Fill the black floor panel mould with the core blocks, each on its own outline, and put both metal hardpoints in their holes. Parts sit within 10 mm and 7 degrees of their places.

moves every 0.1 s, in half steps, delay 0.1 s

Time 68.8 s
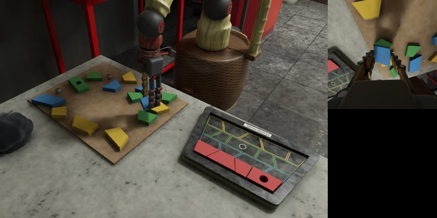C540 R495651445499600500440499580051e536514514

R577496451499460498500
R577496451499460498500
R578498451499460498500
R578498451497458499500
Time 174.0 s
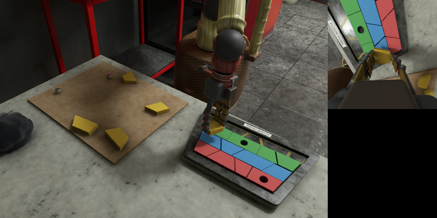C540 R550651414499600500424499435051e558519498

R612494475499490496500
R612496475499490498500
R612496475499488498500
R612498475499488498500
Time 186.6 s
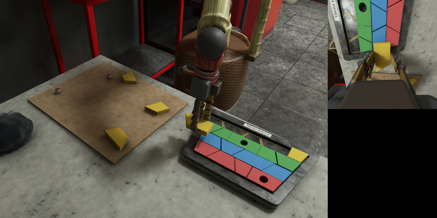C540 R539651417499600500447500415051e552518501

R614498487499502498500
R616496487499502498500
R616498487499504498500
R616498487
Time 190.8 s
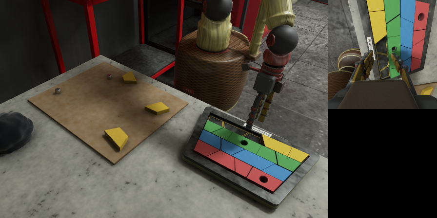C540 R575653426493599492434489425060e568513512

R406496573502510499500
R406496571502512499500
R408498571504512501500
R408498571504512501500
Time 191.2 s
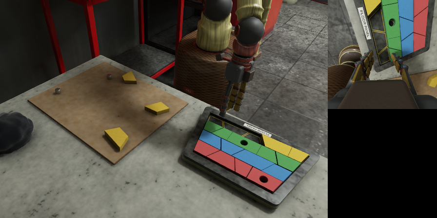C540 R556653441494600493428491431060e560509521

R408498571502512499500
R406496573502512499500
R406496573503510501500
R406496571503510501500
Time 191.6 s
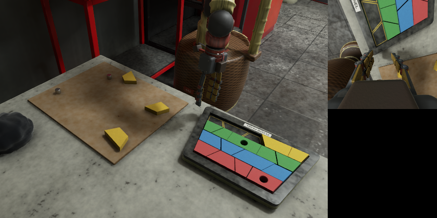C540 R537653456495600495423493437060e555506530

R407498569503512501500
R406498571504512499500
R406498571504512499500
R406498573503512501500
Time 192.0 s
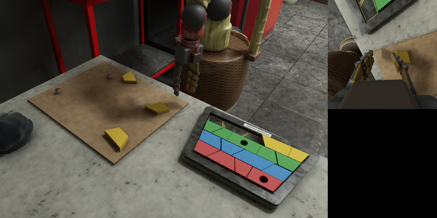C540 R518653470497600496418495443060e549505536

R406496571503510501500
R406496573503510501500
R406498571504512501500
R406498571504512501500
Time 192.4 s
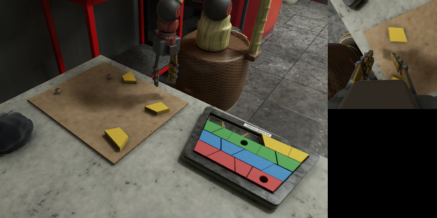C540 R499653485498600497414496449060e544505540

R404500572503512501500
R404504572503512501500
R408510571502512499500
R411516568504510499500
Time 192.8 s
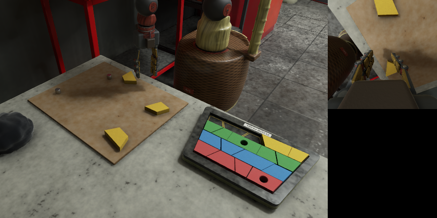C540 R480654499499600498410498457060e535506542

R423522559504510501500
R437526546503510501500
R460522530503508501500
R478516518
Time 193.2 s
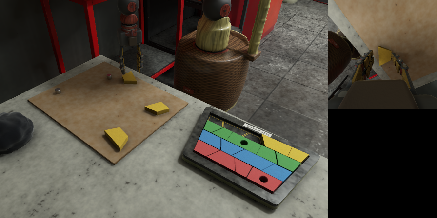C540 R466659510500600499407500463060e525510542

R492506507501502502500
hold
hold
hold
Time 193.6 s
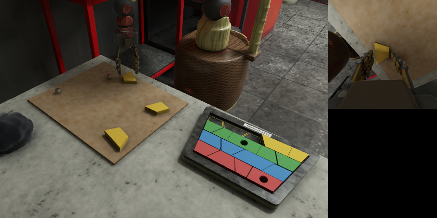C540 R464660511500600499406500465060e524510542

R500498500
hold
R502498499
hold
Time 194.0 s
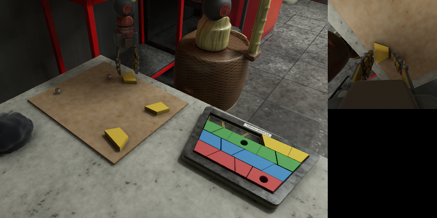C540 R464661511500600499406500465060e524511542

R502498499
hold
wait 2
R503506501
R502516499
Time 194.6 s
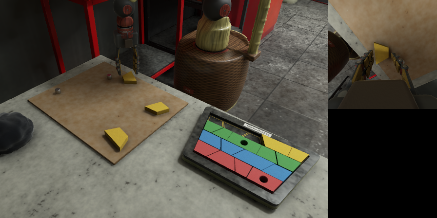C540 R464661511500600499406500465060e523511541

R502528499
R500530500
R501522502
R501512502
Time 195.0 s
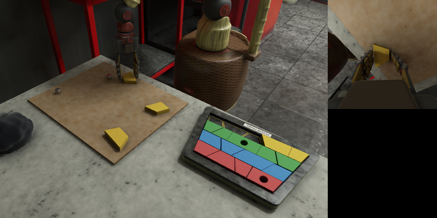C540 R463667511500600500406500465060e520514539

hold
R503500501
hold
R503498501500500500485
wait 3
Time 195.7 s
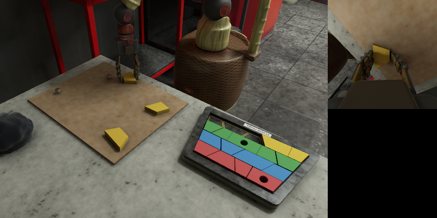C540 R464668511500600500406500465060e519514539

hold
hold
hold
hold
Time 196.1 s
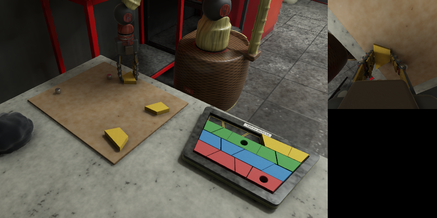C540 R464668511500600500406500465051e519514539

R502496499500500500492
hold
R501494502
R501488502500500500504
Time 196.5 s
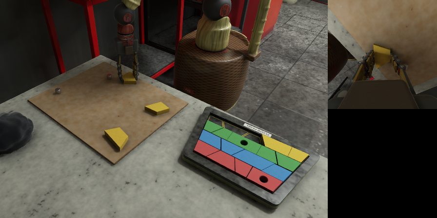C540 R464668511500600500406500465050e519514539

R503476501
R503462501
R509448495500506500500
R520438485500514500500
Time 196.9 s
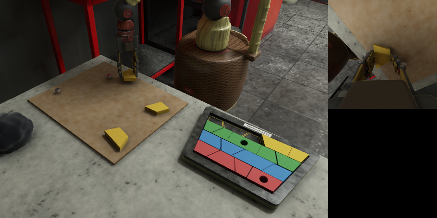C540 R464661510500600499406500466051e524511541

R539442472500524500500
R555454463500532500500
R563470454499538498500
R568484450499540498500
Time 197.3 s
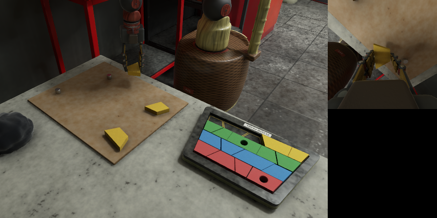C540 R474652503499600500401499487051e535506543

R570492449499540498500
R570496449497538499500
R570498449497538497500
R570500449497540497500
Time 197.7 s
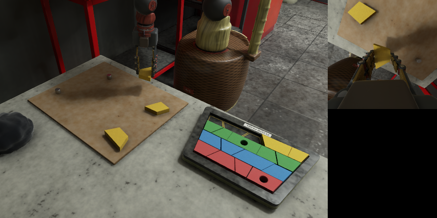C540 R488651492499600501401499515051e541505541

R567498448497540499500
R568498450497540499500
R570498449497540499500
R570498449497540497500
